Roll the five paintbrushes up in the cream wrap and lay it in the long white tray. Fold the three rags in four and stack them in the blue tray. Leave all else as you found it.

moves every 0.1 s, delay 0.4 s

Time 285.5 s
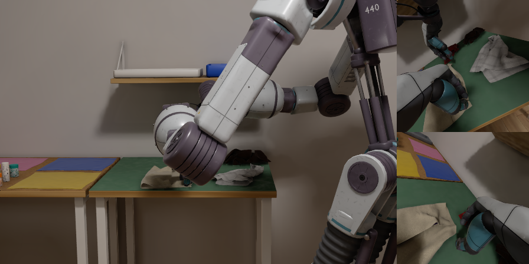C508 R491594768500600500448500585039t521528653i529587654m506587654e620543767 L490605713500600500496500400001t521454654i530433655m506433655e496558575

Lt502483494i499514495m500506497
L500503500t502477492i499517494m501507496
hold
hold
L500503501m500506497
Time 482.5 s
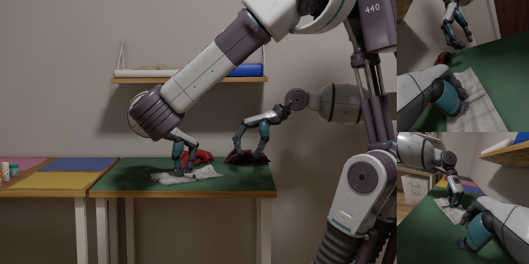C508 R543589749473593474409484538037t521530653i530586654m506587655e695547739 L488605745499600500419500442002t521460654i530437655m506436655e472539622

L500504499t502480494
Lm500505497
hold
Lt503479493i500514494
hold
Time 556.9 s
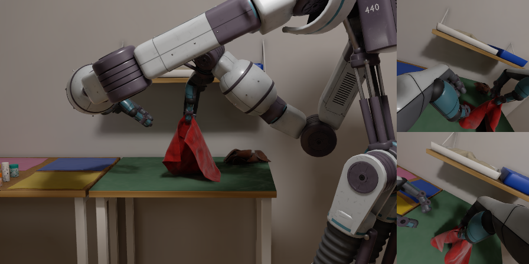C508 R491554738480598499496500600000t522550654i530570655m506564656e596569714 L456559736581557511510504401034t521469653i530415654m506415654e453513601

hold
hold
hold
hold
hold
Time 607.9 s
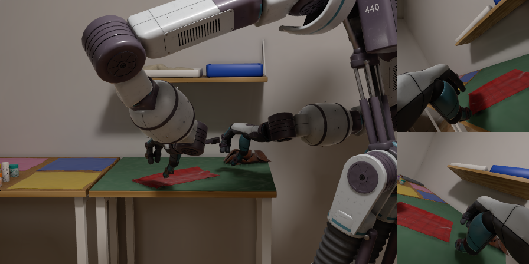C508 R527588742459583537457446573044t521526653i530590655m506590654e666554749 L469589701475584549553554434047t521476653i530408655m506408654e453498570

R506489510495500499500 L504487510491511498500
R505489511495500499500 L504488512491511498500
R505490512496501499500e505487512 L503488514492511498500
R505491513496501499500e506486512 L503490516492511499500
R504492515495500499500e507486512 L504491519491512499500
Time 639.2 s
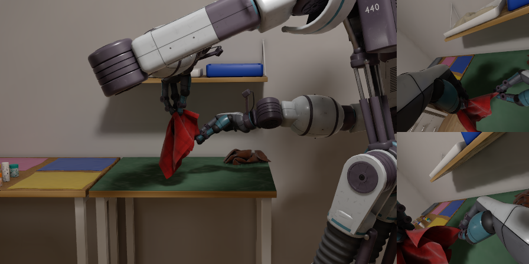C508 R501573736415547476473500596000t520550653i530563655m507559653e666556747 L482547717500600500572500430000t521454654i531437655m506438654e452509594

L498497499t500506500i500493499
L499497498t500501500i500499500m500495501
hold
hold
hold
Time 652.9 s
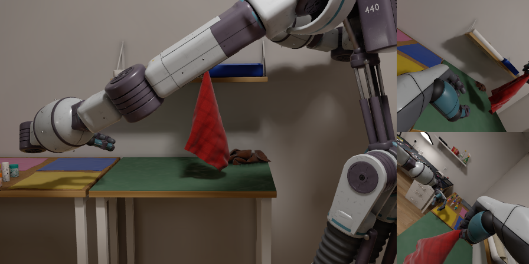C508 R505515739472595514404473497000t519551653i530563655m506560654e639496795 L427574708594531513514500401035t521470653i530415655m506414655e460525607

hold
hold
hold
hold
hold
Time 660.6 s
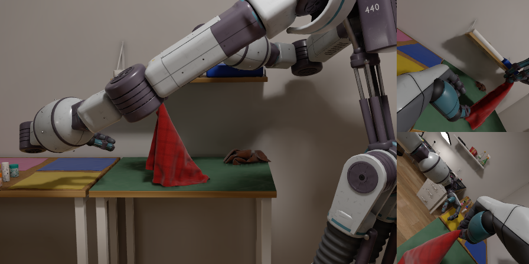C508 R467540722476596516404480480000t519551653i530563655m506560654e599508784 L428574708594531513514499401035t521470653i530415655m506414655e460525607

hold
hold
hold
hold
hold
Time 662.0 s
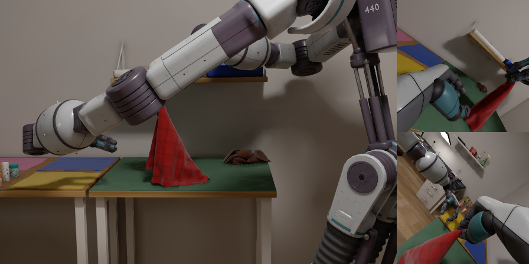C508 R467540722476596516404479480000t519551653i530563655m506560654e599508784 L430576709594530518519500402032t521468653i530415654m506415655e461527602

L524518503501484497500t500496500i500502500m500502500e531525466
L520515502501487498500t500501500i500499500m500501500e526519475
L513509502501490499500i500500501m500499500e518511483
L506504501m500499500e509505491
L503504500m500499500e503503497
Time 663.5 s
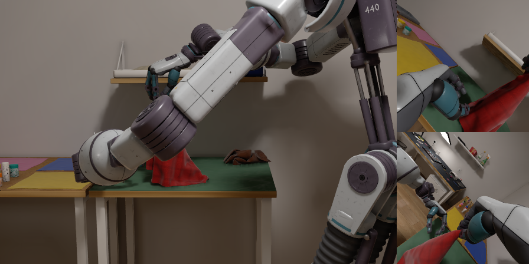C508 R467540722476596516404479480000t519551653i530563655m506560654e599508784 L448590712579524556558500418027t521466653i530418654m506418654e479543572

hold
hold
hold
hold
hold
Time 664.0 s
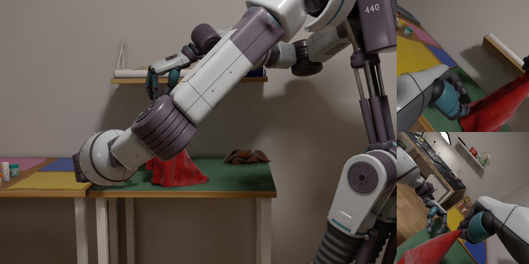C508 R467540722476596516404479480000t519551653i530563655m506560654e599508784 L448590712579524557558500419027t521466653i530418654m506418654e479543572

L503501503
L506502506
L509503509
L511504511
L512504513
L512504512e502503505
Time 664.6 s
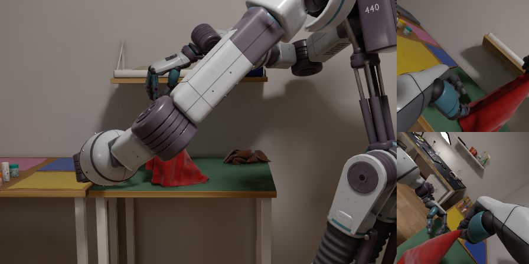C508 R467540722476596516404479480000t519551653i530563655m506560654e599508784 L448590713579524557558500419027t521466653i530418654m506418654e479543572

L510503510e501502504
L507502507e501502503
L504502503e501502501
Le501501500
hold
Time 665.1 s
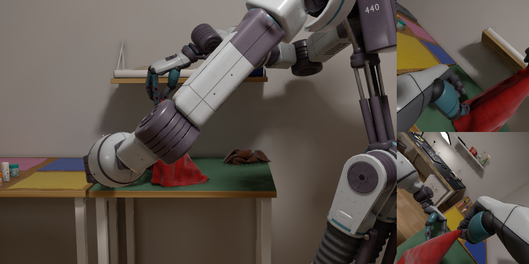C508 R467540722476596516404479480000t519551653i530563655m506560654e599508784 L455592719579524557558500419027t521466653i530418654m506418654e481545575

L500500500
hold
hold
hold
hold
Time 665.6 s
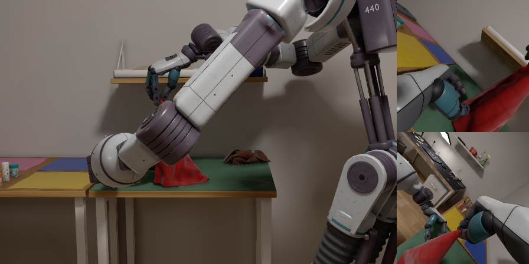C508 R467540722476596516404479480000t519551653i530563655m506560654e599508784 L456593720579524557558500419027t521466653i530418654m506418654e482546575

hold
Lt500499500i500501500m500502500
L501500499t500496500i500504500m500505500
hold
L501500499t500496500i500504500m500505500
L501500499t500496500i500504500m500505500
L501500498i500504500m500505500
Lt500496500i500504500m500505500
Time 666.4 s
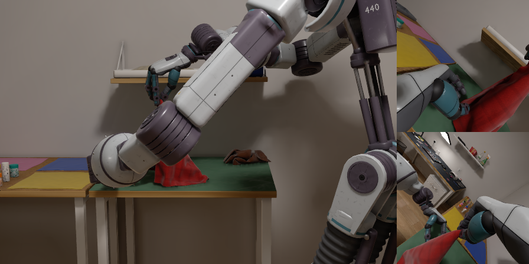C508 R467540722476596516404479480000t519551653i530563655m506560654e599508784 L456593720579525557558500419023t522464653i530420654m506421654e482546575

Lt500496500i500504500m500505500
Lt500496500i500504500m500505500
Lt500496500i500504500m500505500
Lt499496500i500504500m500505500
Lt499496500i500504500
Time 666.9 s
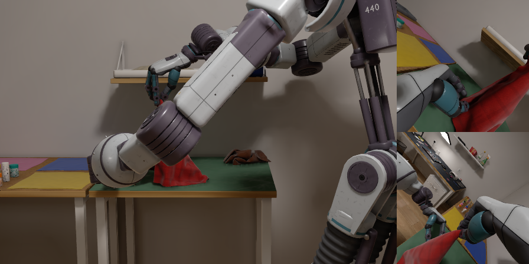C508 R467540722476596516404479480000t519551653i530563655m506560654e599508784 L457593720579525557558500419011t522458653i530426654m506428655e482546574

Lt500496500i500505500m500505500
Lt500496500i500505500m500505500
Lt500495500i500505500
Li500506499
Li500504499m500503499
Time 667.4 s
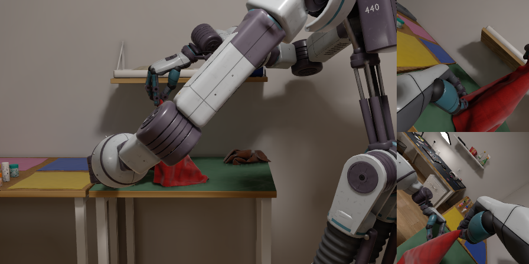C508 R467540722476596516404479480000t519551653i530563655m506560654e599508784 L457593720579524557558500419000t521452653i530431655m506435655e482546575

Lt501487496i500509497m501505498
Lt501480493i499513495m501507496
Lt502478492i499515494m501507496
hold
hold
hold
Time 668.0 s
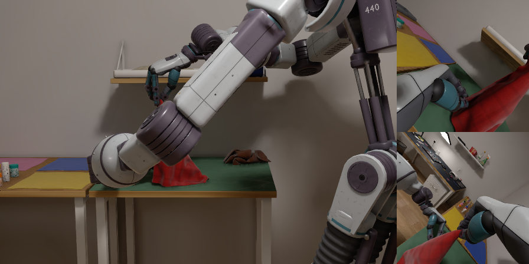C508 R467540722476596516404479480000t519551653i530563655m506560654e599508784 L457593720579524557558500419000t522452654i530434656m506439655e482546575

R504500502500502500500 L499497499499499501500
R509500504499505500500 L498493497498499504500
R516499506498508501500 L497488496496498507500
R520498507497511501500 L497484495495498508500
R521499508497512501500 L497482494494498509500e482471481
R521499509497513501500 L498481494494498510500e480466481
R521499508496513501500 L498481494493498510500e480464482
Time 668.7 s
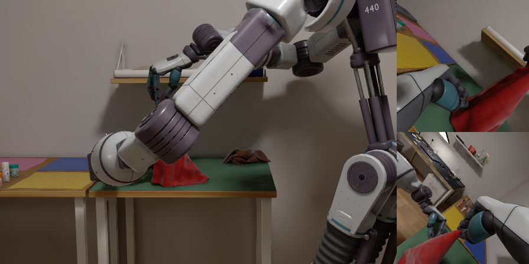C508 R469540723477596516404479483000t519551653i530563655m506560654e600509784 L456591719578527557559501419000t522452654i530433656m506439655e481544573

R521499508497513501500 L500481494493498510500e479463484
R520500508497513501500 L501480494494498511500e479460486
R519499507497512501500 L502480495494498511500
R517497507498511501500 L503479495495498510500
R516500506499510501500 L505482494495498510500e483458493
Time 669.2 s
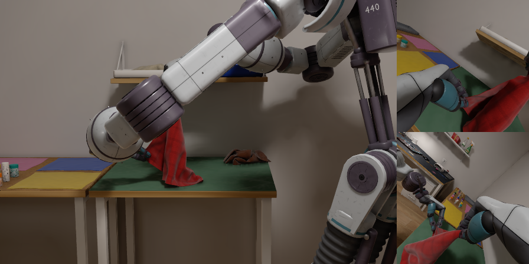C508 R480539727478596515403476507000t519551653i530563655m506560654e610514784 L454583716569547556562503422000t522452654i530433656m506439655e471529563

R514500505499509501500 L506483495495499509500e488466494
R512498504499508501500 L506483496496499508500
R511499504499507501500 L507486496496499507500
R512500504499508501500e506503500 L508485496496499508500
R514499506498510502500e506503500 L510481496495499510500e508507488
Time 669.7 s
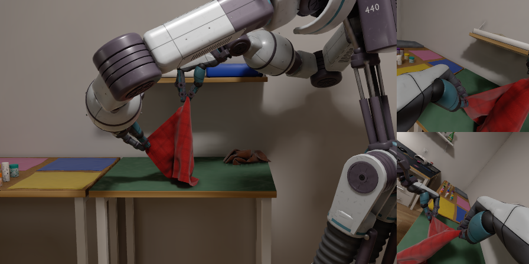C508 R491538731478596515408475529000t519551653i530563655m506560654e617519783 L455574713555565553565507424000t522452654i530433656m506439655e460506557

R515498506498511502500 L511477496495498511500e508507489
R517499505498511502500 L511477496494498512500e505503493
R516498505498511502500 L511476498494498513500e502499497
R515498505498511502500 L512477499495498512500
R515499505499511502500 L512478499495499512500
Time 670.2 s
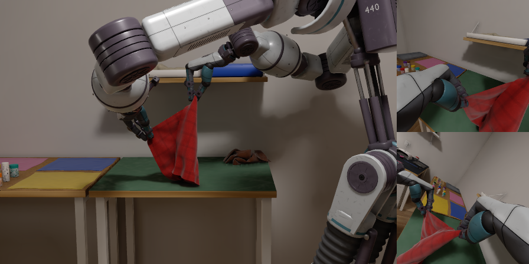C508 R497538733478596516414473544000t520551653i530563655m506560654e621521783 L458565710542577548565512425000t522452654i530433656m506440655e461501552

R515499504499510502500 L513478499495499512500
R515498504499510503500 L514476499495499512500
R515497504499510503500 L515476499495499512500
R514498503499510502500 L516477500495499512500
R513498503499510502500 L516478500496499512500
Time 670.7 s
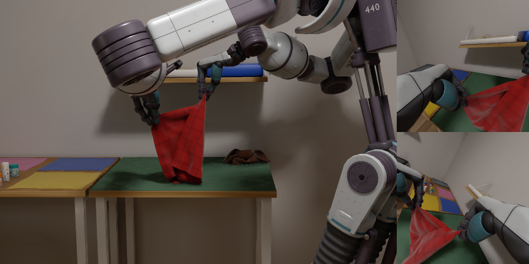C508 R506537736476596516427471562000t520551653i530563655m506560654e625525781 L463552708521588542564520426000t522452654i530433656m506440654e462501551

R511498502499509502500 L514480500496500510500
R508499501499507501500 L511485500496500508500
R505499501500505501500 L507490501498500505500
Re498499502 L503497500499500502500
hold
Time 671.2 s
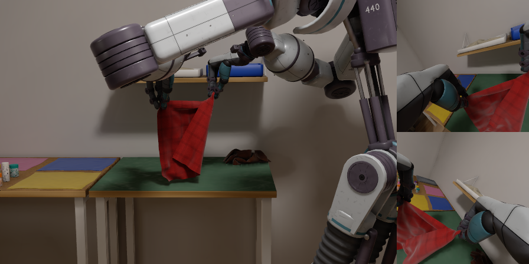C508 R514535738474595518441470575000t520551653i530563655m506560654e628529779 L470540708498594535560529426000t522452654i530433656m506440654e460503555

L500500500
hold
hold
hold
hold
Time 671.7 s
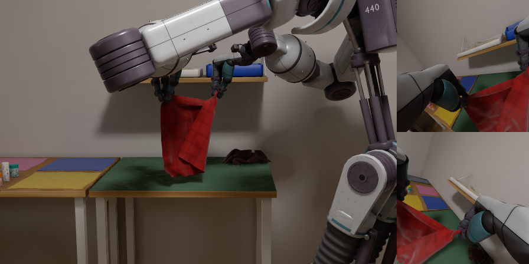C508 R517535738474595520447469579000t520551653i530563655m506560654e628530778 L473535707491594532558531425000t522452654i530433656m506440654e459504559

hold
hold
hold
hold
hold
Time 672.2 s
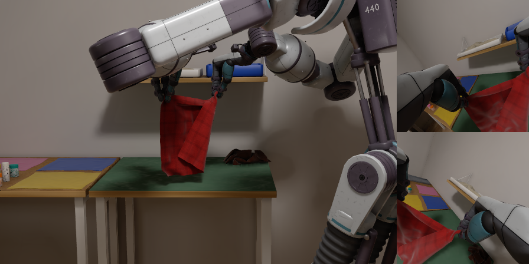C508 R517535738474595520447469579000t520551653i530563655m506560654e627530778 L473535707491594532558531424000t522452654i530433656m506440654e459504559

hold
hold
hold
hold
hold
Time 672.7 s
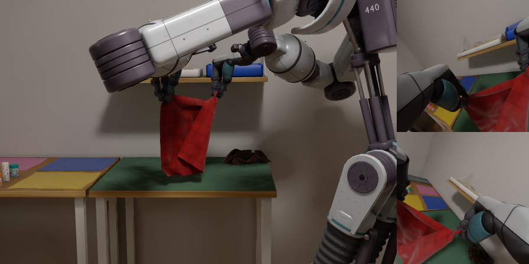C508 R517535738474595520447469579000t520551653i530563655m506560654e627530778 L473535707491594532558531424000t522452654i530433656m506440654e459504559

hold
hold
hold
hold
hold
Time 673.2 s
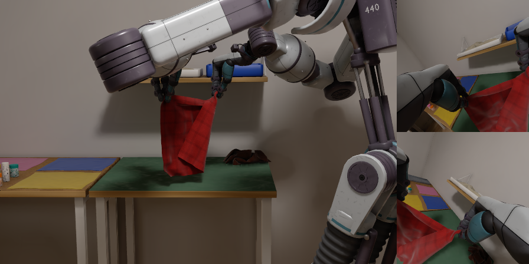C508 R517535738474595520447469579000t520551653i530563655m506560654e627530778 L473535707491594532558531424000t522452654i530433656m506440654e459504559

hold
hold
hold
R501499501t503518494i499486495m500497498
R502498501t503507497i499497498m499505500
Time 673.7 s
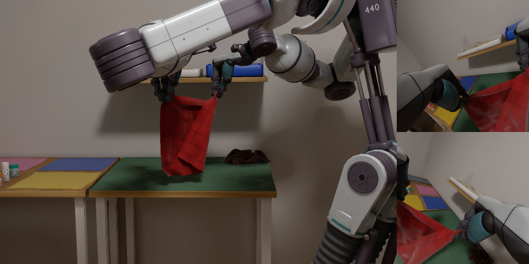C508 R517535738474595520447469579000t520551653i530563655m506560654e627530778 L473535707491594532558531424000t522452654i530433656m506440654e459504559

R502498501t502491500i500511501m499520504
R502498501t502484500i499521501m500522502
R502497501t503481500i500521500m500517500
R503497501t501486500i500516500m500509498
R503498501t500494500i500505499
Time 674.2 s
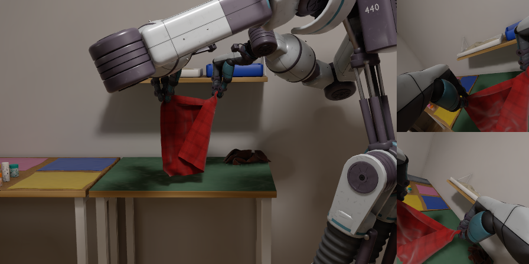C508 R517535738474595520447469579000t520550653i531563655m506560653e628529778 L473535707491594532558531424000t522452654i530433656m506440654e459504559

R502498501t500499500
R501499501
hold
hold
hold
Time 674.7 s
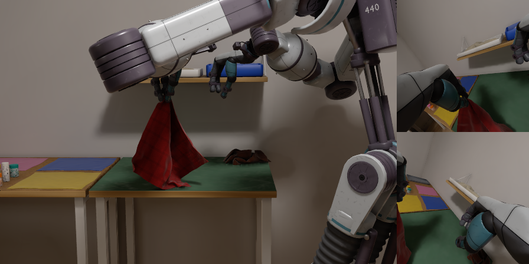C508 R518533739474595520447469579033t522531653i530585656m506583654e629529779 L473535707491594532558531424000t522452654i530433656m506440654e459504559

hold
R501502500498501502500 L498497502499498500500e497499507
R502505500496502503500 L496495504498495500500e495501514
R504509499494504505500 L494493506496493499500e493505521
R505512498492506507500 L493492508495492499500
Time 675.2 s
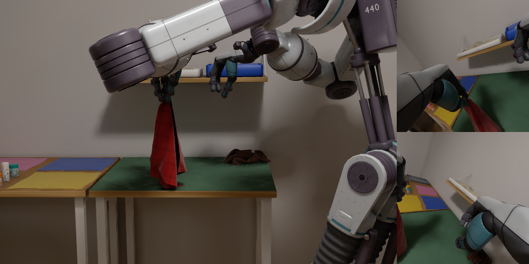C508 R519533739474595520447469579033t522531653i530584655m506584654e629529779 L473535707491594532558531424000t522452654i530433656m506440654e459504559

R505514497492506508500 L492492509494491499500
R505513497492506509500 L491490509494491499500
R505515496491506509500 L492490509494491499500
R506515496491506509500e523511489 L492490509494490499500
R506515496491507509500e522510489 L493491509494490499500
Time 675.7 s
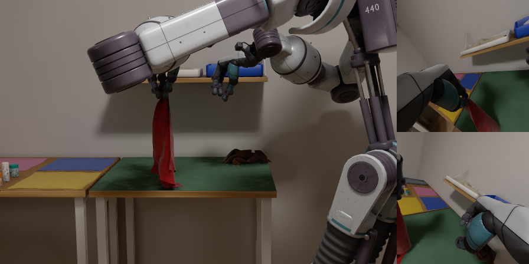C508 R520537738468594513454473585033t522531653i530584655m506584654e634533776 L471532709489596526565527429000t522452654i530433656m506440654e456506568

R506516495491507509500e522511488 L493491509494490499500
R506517494492506509500 L493493508494491499500
R506517494493505510500 L494493508494492499500
R506517493494504511500 L494492508494493499500
R506517493494505512500 L495493508495493498500
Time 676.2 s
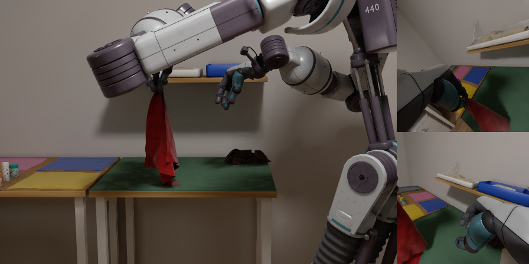C508 R522544736453588503469481593033t522531653i530584655m506584654e646540770 L467527714488598514577518439000t522452654i530433656m506440654e453509585

R506518492494505512500 L495493508495493498500
R506519491494505512500e527508483 L495493507495493499500
R506519491495505512500e525507483 L495494507495494499500e496490523
R506519491495505512500e524508482 L496495508495494499500e494485521
R506519490494504512500 L496494507495494499500e493481520
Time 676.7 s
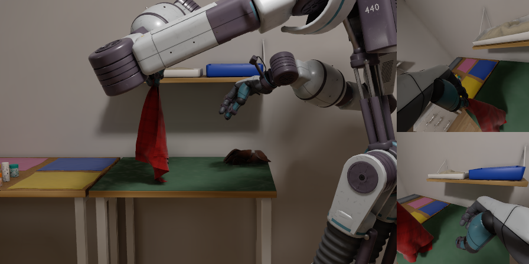C508 R524553732437578497482489598033t522531653i530584655m506584654e660546761 L463523718490599502586510450000t522452654i530434656m506440654e451509601

R505518490495504511500 L497494506495494499500e493478517
R504515492496503509500 L497496505496495499500e493478512
R503510494497502506500 L498497503497497499500e494480507
R502506497498501503500 L499499501499498499500
hold
